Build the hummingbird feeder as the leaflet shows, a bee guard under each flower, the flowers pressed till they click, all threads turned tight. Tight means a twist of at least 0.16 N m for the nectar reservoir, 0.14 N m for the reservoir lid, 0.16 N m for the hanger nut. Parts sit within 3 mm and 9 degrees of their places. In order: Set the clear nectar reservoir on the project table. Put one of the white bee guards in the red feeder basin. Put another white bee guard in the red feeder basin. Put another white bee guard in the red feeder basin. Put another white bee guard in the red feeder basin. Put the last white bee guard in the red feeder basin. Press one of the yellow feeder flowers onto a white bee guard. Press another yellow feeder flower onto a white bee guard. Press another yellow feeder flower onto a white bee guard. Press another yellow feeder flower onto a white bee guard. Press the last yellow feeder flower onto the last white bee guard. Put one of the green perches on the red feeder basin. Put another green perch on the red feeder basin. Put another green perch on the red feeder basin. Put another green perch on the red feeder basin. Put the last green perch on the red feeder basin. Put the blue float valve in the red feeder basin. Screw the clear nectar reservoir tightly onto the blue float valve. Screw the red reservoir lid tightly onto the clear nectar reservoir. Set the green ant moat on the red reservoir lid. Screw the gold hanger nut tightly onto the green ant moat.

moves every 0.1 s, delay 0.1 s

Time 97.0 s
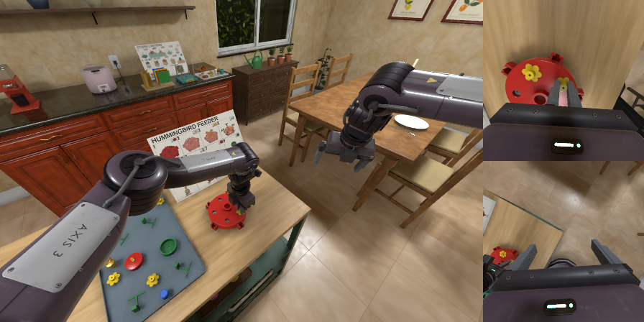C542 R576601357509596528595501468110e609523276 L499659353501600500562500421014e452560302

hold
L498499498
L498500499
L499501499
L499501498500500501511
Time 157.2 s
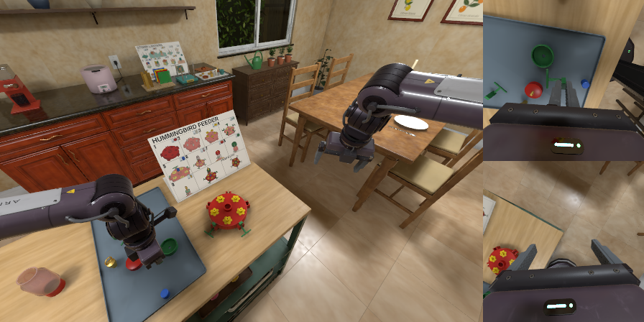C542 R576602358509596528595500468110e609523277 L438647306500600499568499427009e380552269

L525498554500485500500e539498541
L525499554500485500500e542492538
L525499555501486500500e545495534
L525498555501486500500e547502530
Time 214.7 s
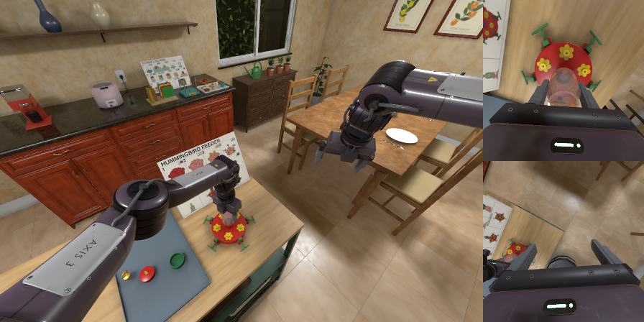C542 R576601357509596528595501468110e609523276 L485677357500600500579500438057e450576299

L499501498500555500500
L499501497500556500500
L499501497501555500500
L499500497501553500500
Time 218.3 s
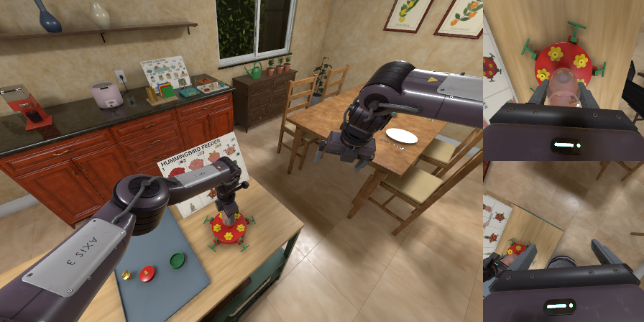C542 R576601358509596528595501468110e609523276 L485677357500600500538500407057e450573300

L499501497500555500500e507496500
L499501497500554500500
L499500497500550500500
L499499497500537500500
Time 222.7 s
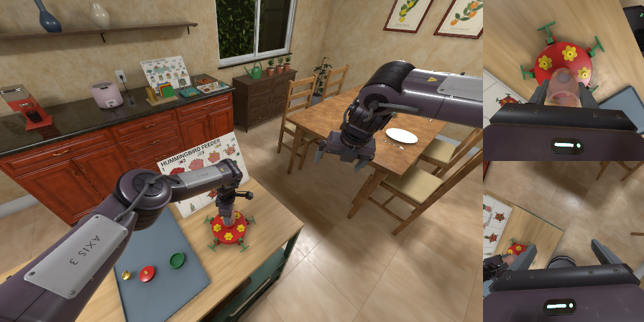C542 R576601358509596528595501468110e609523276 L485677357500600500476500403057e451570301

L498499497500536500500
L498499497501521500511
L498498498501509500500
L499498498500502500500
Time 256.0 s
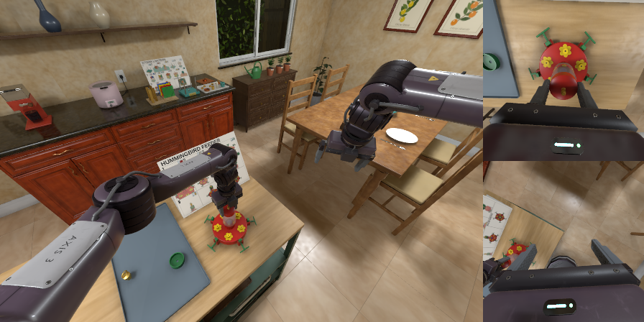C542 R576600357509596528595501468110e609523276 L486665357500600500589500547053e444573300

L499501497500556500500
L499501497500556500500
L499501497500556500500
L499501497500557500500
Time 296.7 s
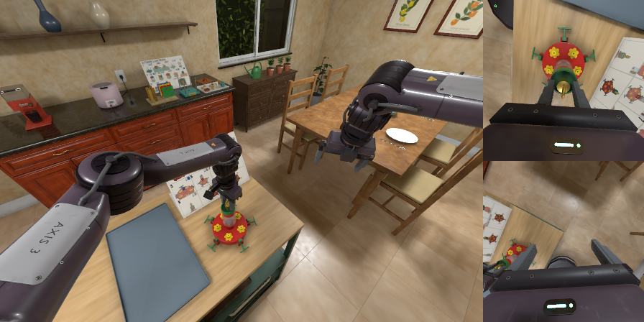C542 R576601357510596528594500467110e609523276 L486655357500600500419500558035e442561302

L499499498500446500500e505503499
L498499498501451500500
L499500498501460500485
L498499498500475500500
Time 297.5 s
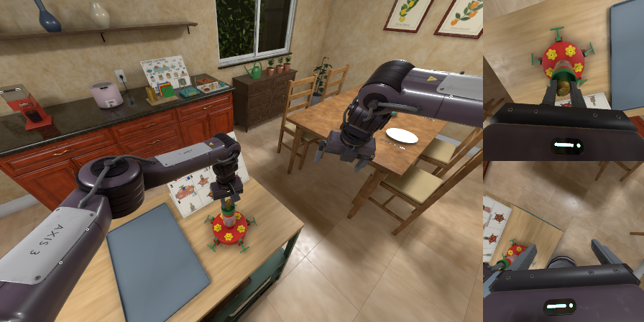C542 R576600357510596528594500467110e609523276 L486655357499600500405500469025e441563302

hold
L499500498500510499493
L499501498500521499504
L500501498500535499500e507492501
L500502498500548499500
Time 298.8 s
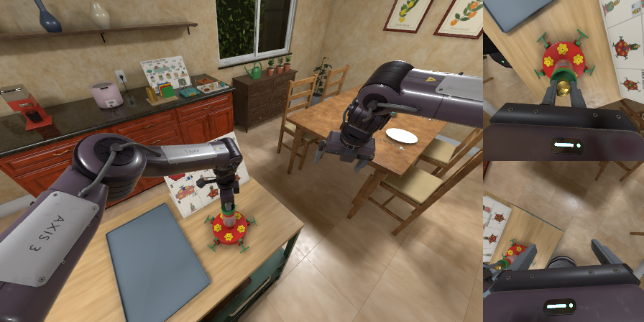C542 R576601358510596528594500467110e609523277 L486655357501600500500500600025e444552303

L499502498500556499500e504503501
L499502498500555499500e504504501
L499502498501555500500e505502500
L499502498501556500500e504504500
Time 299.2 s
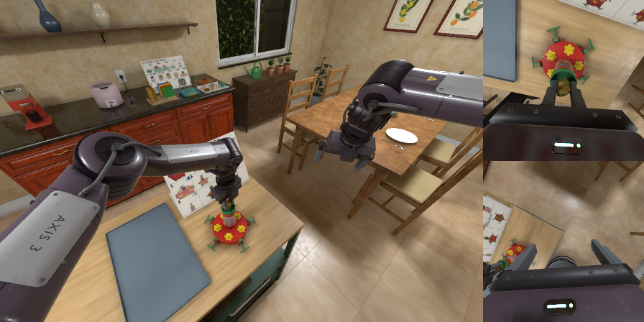C542 R576600358510596528594500467110e609523277 L486655357501600499575500566025e445551303

L499502498500556499500e503505501
L498502498500555499500e503503500
L499502498501555499500e502503500
L499502498500556499500e503505501
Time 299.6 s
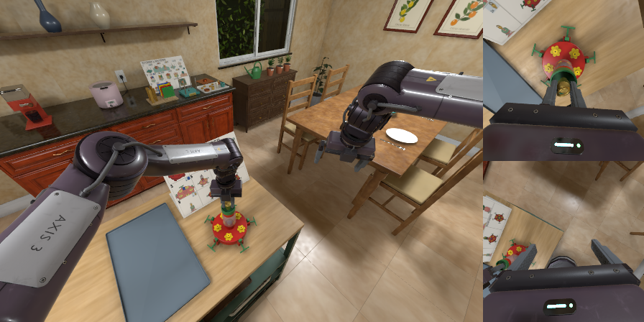C542 R576601357510596528594500467110e609523277 L486655356500600499599500488025e445551303

L499502499500556499500e503506501
L499502498500555499500e502506501
L499502499500555499500e503505501
L499502499500556499500e503504501
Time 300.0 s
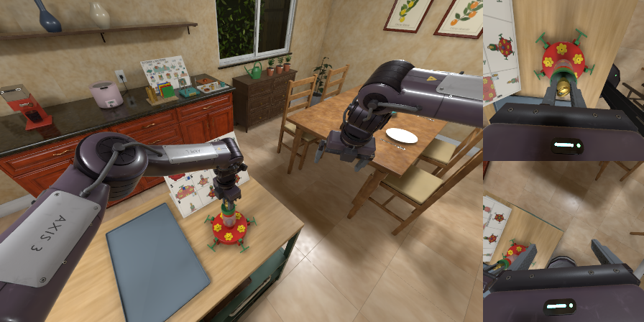C542 R576600358510596528594500467110e609523277 L486655357499600499556500417025e445551303

L499502499500556499500e503504501
L499502499500555499500
L500502498500555499500e507496499
L500501498500554499500
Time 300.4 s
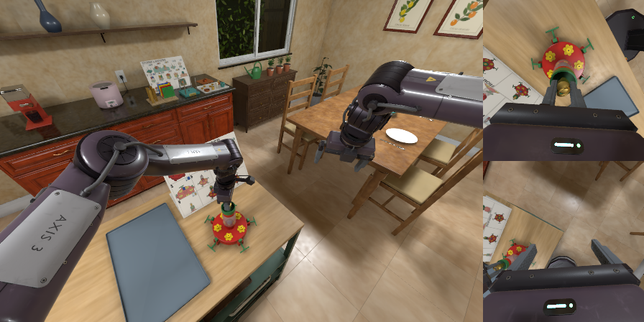C542 R576601358510596528594500467110e609523277 L486656357500600500475500403025e445550303

L500500498500549500500
L500500498500541500500
L499499498500525499500
L499499498500510500510
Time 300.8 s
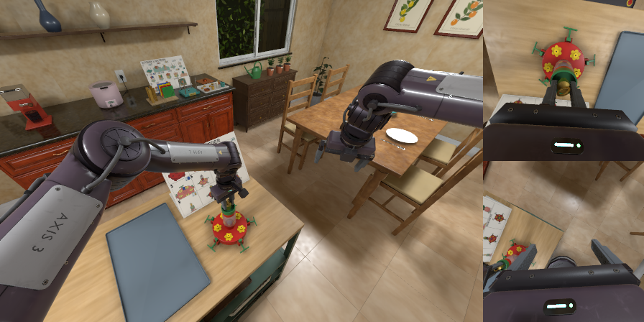C542 R576601357510596528594500467110e609523276 L486655357500600500420500440025e448546302

L499499498500503500500
hold
hold
hold
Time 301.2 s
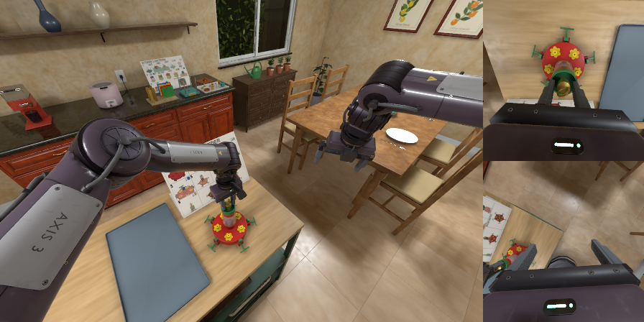C542 R576601357510596528594500467110e609523276 L486655356500600500417500444035e448545302

hold
L499500499500490500500
L499500498500479500500
L499500498500465500500
L499499498500452500500
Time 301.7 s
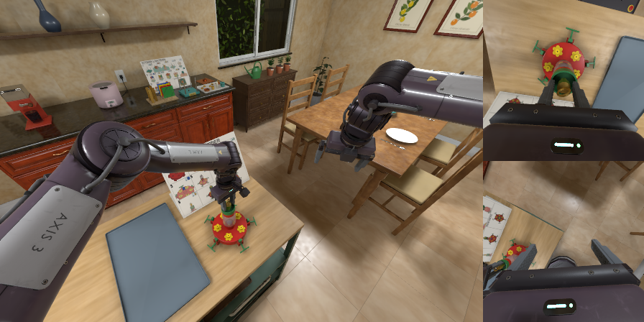C542 R576601357510596528594500467110e609523276 L486656356500600500432500427035e447546302

L499499498500447500500
L498500498500446500500
L499500498500445500500
L499499498500445500500
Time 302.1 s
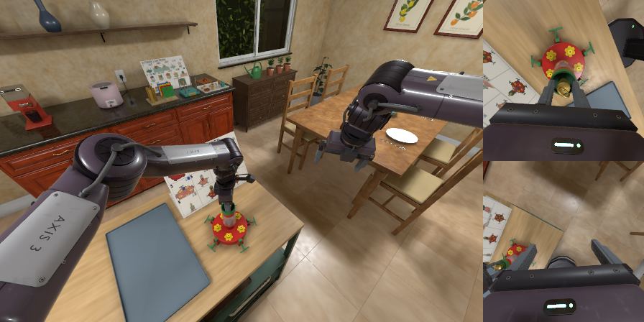C542 R576601357510596528594500467110e609523276 L486656356500600500507500400035e444552303

L499499498500445500500
L498499498501445500500
L498500498500445500500
L499500498500445500500
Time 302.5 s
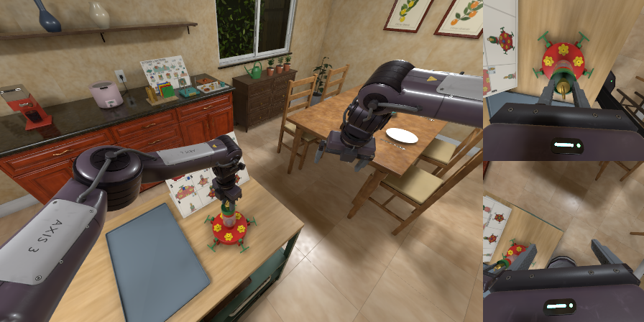C542 R576601357510596528594500467110e609523276 L486655357500600500580500439035e442558302

L500499498500446500500e504508499
L499499498500445500500e505501500
L499499498500445500500e505501500
L499499498500445500500e506501500
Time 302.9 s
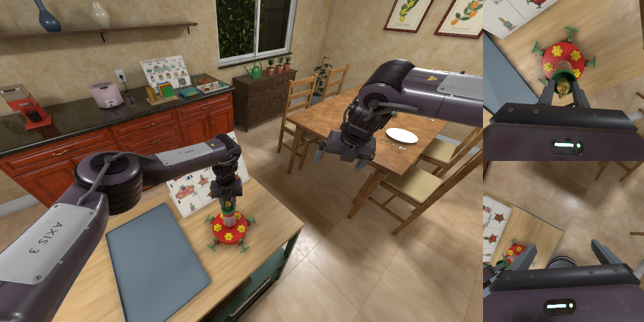C542 R576600357510596528594500467110e609523276 L486655356500600500598500519035e441561302

L498499498500445500500e505501500
L499499498500445500500e506501500
L499499498500445500500
L499499498500445500500e505503500
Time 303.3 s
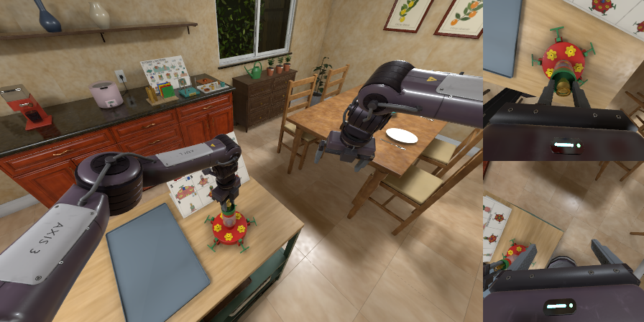C542 R576601357510596528594500467110e609523276 L486656356500600500551500586035e441561302

L498500498500445500500e505498500
L499499498500445500500e506498500
L499498498500445500500
L499499498500445500500e505503499
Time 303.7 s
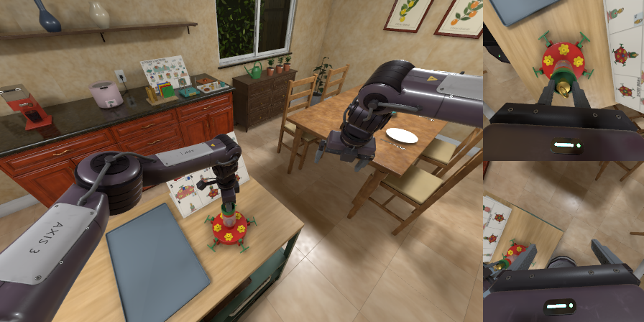C542 R576601357510596528594500467110e609523276 L486656357500600500469500595035e441561302

L498500498500445500500e506498500
L499499498500445500500
L499499498500445499500e504504501
L498500497500446499500
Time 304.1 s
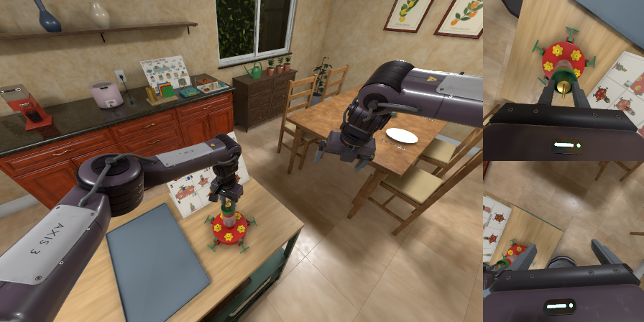C542 R576601357510596528594500467110e609523276 L486656357500600500408500540035e441562302

L499499498500451500500
L498500498500460500485
L499499498500475500500
L498499498500490500500
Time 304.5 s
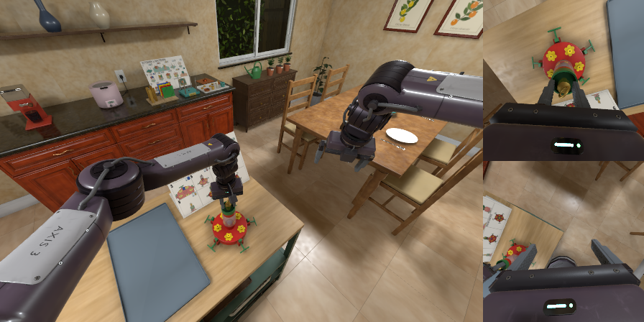C542 R576601357510596528594500467110e609523276 L486656357500600500404500474035e440565302

L499499498500497500500
hold
hold
hold
L499499498500501500493
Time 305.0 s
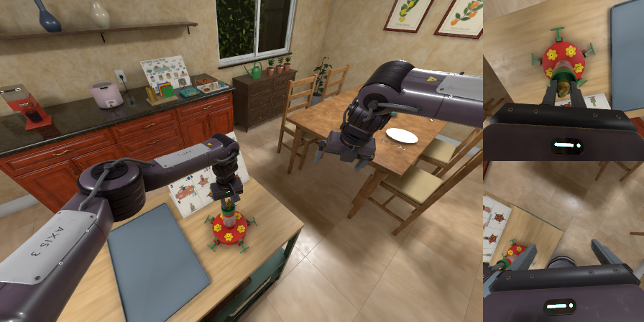C542 R576601357510596528594500467110e609523276 L486656357500600500405500468025e441565302

L499499498500501500504
hold
hold
L499500498500509500500
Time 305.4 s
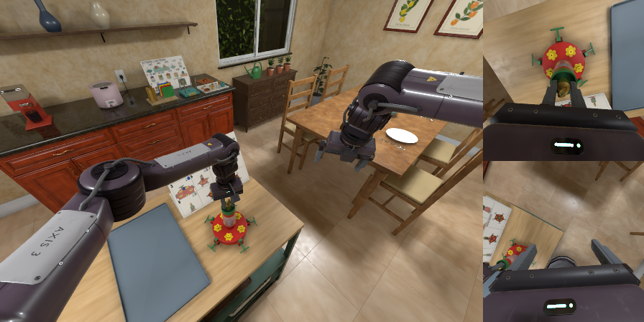C542 R576601357510596528594500467110e609523276 L486656357500600500405500469025e441565302

L499500498500521500500
L500501498500535500500e507492500
L500501498500547500500
L500502498500554500500
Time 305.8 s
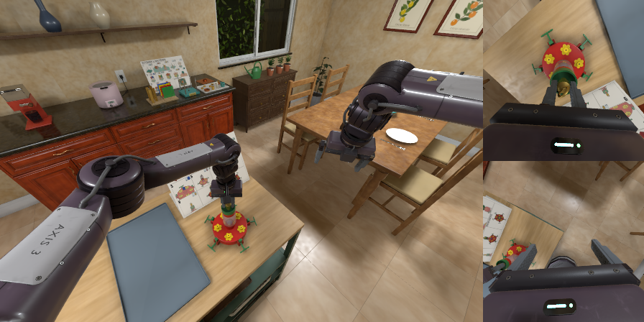C542 R576600357510596528594500467110e609523277 L486656357500600500400500509025e441563302

L500502497500555500500
L500502497500555500500e507489500
Re498499502 L500502497500555500500
L500502497500555500500
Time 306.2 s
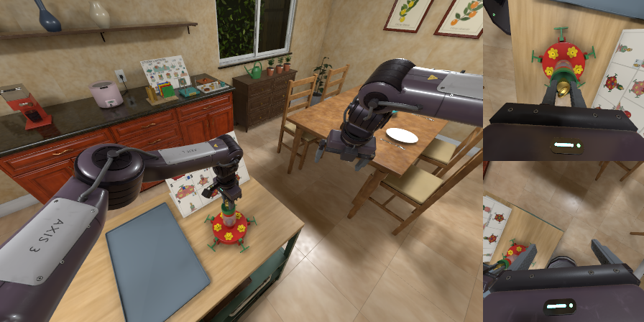C542 R576600358510596528594500467110e609523277 L486655357500600500441500581025e443557303

L500502497500555500500
L500502497500555500500
L500502497500555500500e506498501
L500502497500555500500e503502501
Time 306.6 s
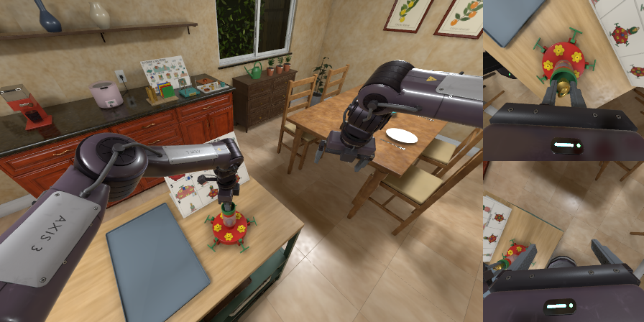C542 R576601357510596528594500467110e609523277 L486656357500600500521500598025e445552303

L499502497500556499500e502502500
L499502497500556499500e502503500
L499502497500555500500e503504501
L499502497500555500500e503505501
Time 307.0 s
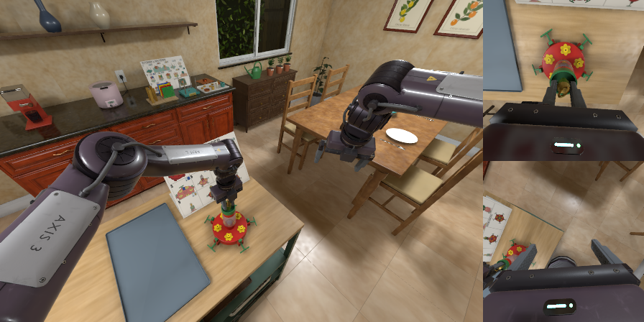C542 R576601357510596528594500467110e609523276 L486656356500600500587500549025e445551303

L499502497500555499500e501505500
L499502497500555499500e501505500
L499502497500555500500e503505501
L499502497500555500500e504504500
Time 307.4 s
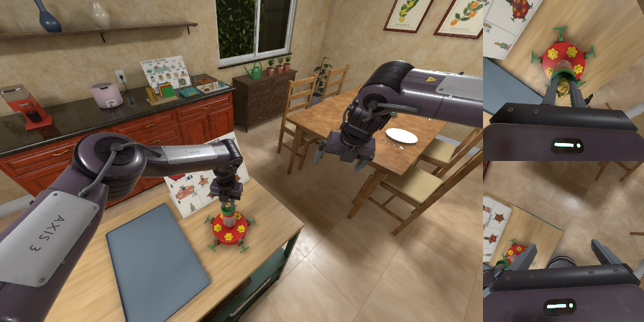C542 R576601357510596528594500467110e609523276 L486656356500600500594500467025e444551303

L499502497500556500500e504503500
L499502497500556500500e503504501
L499502497500555500500e504503500
L499502498500555500500e504504501
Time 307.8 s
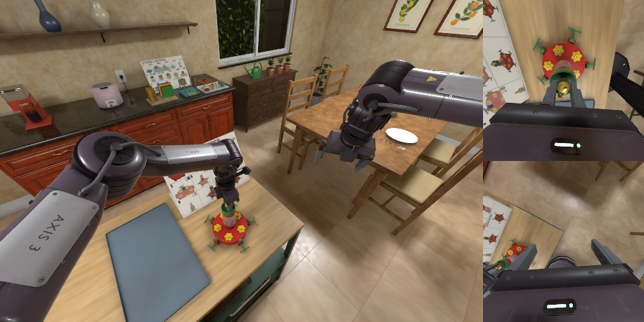C542 R576601357510596528594500467110e609523276 L486656356500600500537500407025e444551303

L499502498500555500500e504504501
L499501498500555500500
L499501498500554500500
L499500498500548500500
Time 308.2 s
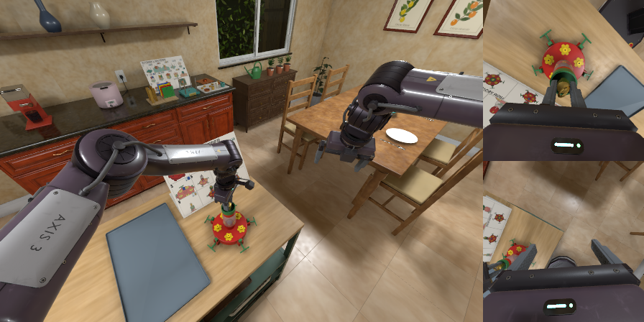C542 R576601357510596528594500467110e609523276 L486656357500600500456500410025e445550303

L499499498500540500500
L499499498500525500500
L499499498500510500510
L499499498500503500500
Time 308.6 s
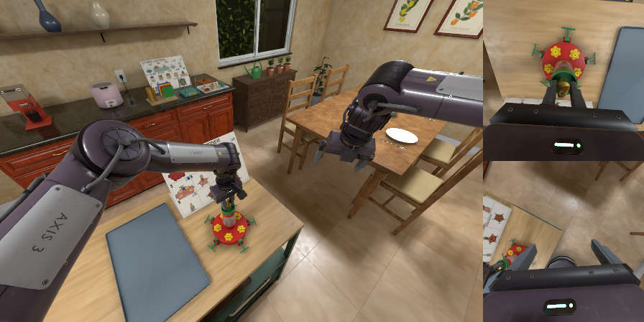C542 R576601357510596528594500467110e609523276 L486656356500600500418500443025e448545302

hold
hold
hold
hold
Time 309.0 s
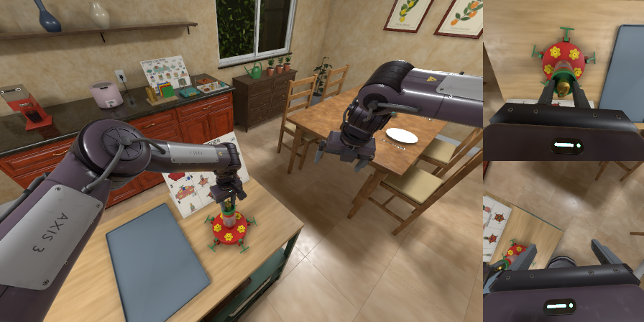C542 R576601357510596528594500467110e609523276 L486656356500600500417500444035e448545302

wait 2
L499499498500490500500
L499499498500479500500
L498500499500465500500
L498500499500453500500
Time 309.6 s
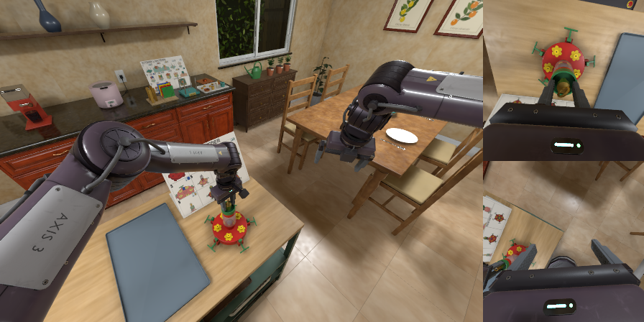C542 R576601357510596528594500467110e609523276 L486656356500600500427500431035e447546302

L499499498500447500500
L499499498500445500500
L499499498500445500500
L498499498500445500500
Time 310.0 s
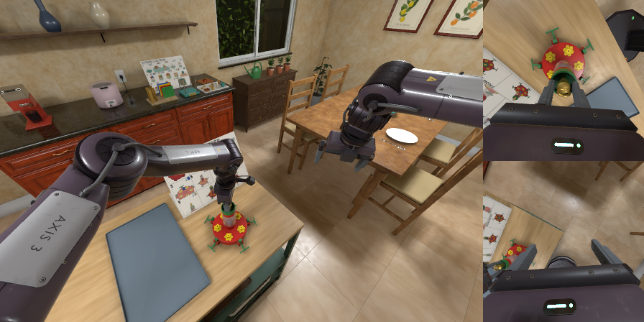C542 R576601357510596528594500467110e609523276 L486656356500600500496500400035e444552303

L499500498500445500500
L499500498501445500500
L499499498500445500500
L498499498500447500500
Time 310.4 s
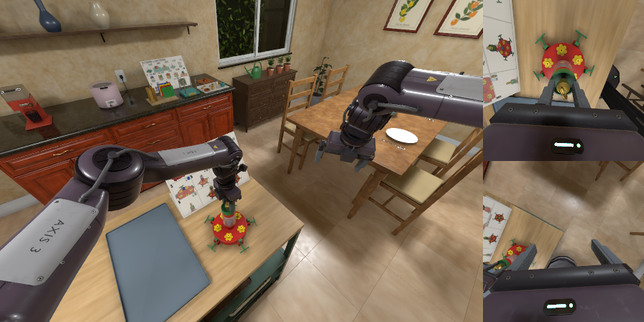C542 R576601357510596528594500467110e609523276 L486656356500600500573500431035e442558302

L499500498500454500500
L499500498500463500485e505504499
L499499498500478500500
L500498498500492500500
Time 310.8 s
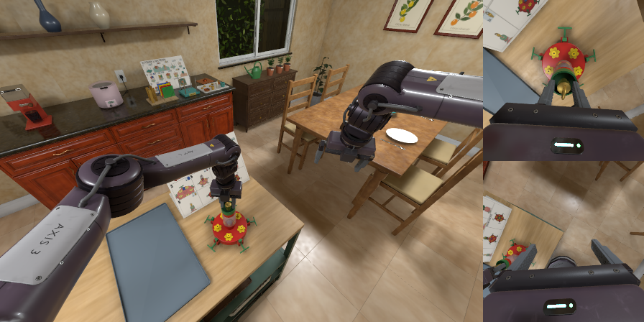C542 R576601357510596528594500467110e609523276 L486656356500600500600500495035e441562302

hold
hold
hold
L499499498500500500493
L499499498500501500504
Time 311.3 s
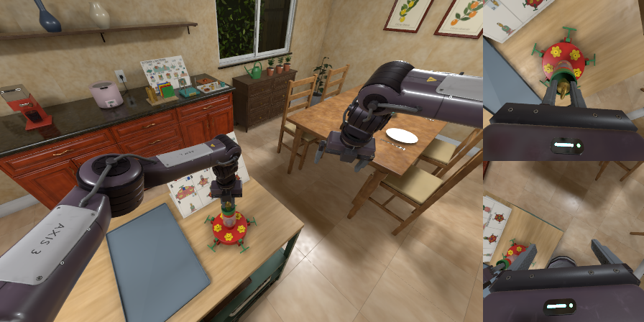C542 R576601357510596528594500467110e609523276 L486656357500600500600500503025e441562302

L499500498500504500500
L499501498500510500500
L499502498500519500500
L499503498500527500500
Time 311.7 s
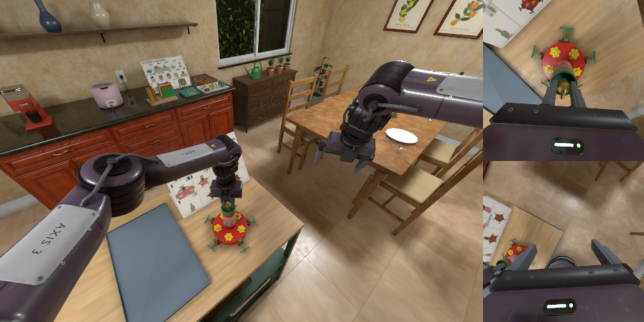C542 R576601357510596528594500467110e609523276 L486656357500600500600500491025e442562302

L499504498500538500500
L499505497500547500500e508491501
L499505497500551500500
L499506498500553500500
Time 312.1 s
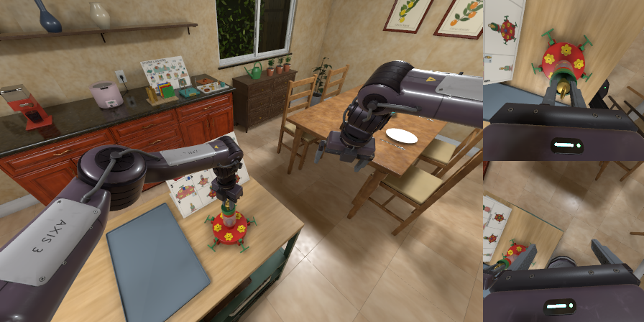C542 R576601358510596528594500467110e609523277 L486656357500600500577500436025e443558303

L499506497500548500500
L499506497500541500500
L499505497500532500500
L499505497500524500500e503504501
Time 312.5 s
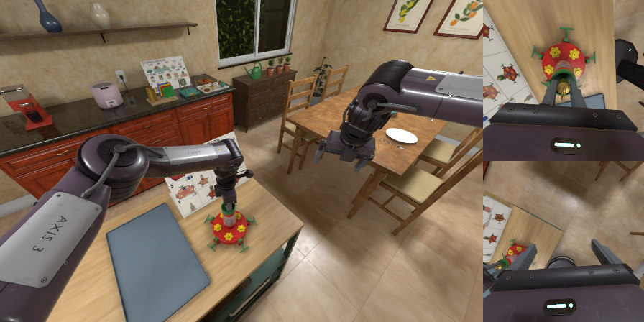C542 R576600358510596528594500467110e609523277 L486656357500600500521500402025e445552303

L499505497500514500500
L498505497500507500500
hold
hold
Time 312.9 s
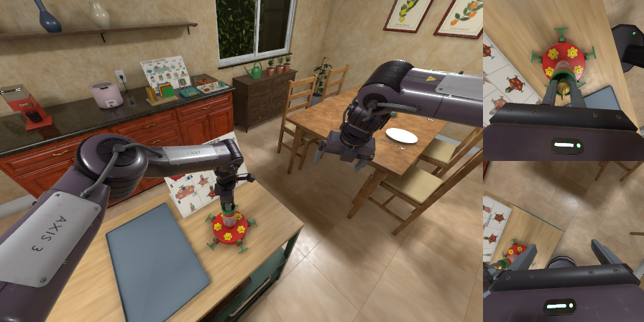C542 R576601358510596528594500467110e609523277 L486656357500600501504501400025e445552303

hold
L498503497
L498501497
L498500498
L498498498500500500510
hold
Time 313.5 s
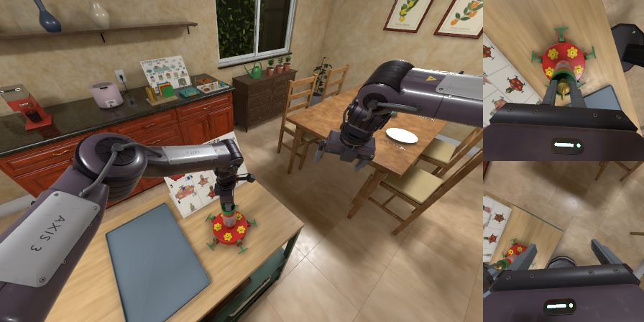C542 R576601357510596528594500467110e609523276 L486656356500600500503500400025e444552303

hold
hold
hold
hold
